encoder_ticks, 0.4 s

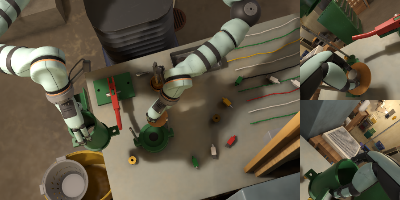R joints 92 66 -54 98 105 -104 85, 571 -207 372, 0 1 -100, 100 0 0, 68, tips 14 0 105, 20 80 105, 5 81 105. L joints 70 34 -66 90 81 -61 27, 519 -18 89, -2 1 -100, -52 85 1, 11, tips 12 -23 104, 12 -55 105, 6 -38 53. Torso joints 245. Base. Camera 879 -22 1303, -33 0 -94, 26 96 -9
3095,2796,1430,3168,3244,868,3015,68,14,0,105,20,80,105,5,81,105,2841,2436,1301,3068,2969,1350,2355,11,12,-23,104,12,-55,105,6,-38,53,245,0,0,2048

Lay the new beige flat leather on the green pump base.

3103,2796,1429,3165,3254,861,3017,53,18,61,84,17,45,101,5,49,98,2869,2322,1299,2954,2781,1262,2724,0,14,-39,99,15,-40,100,6,-37,54,246,0,0,2048
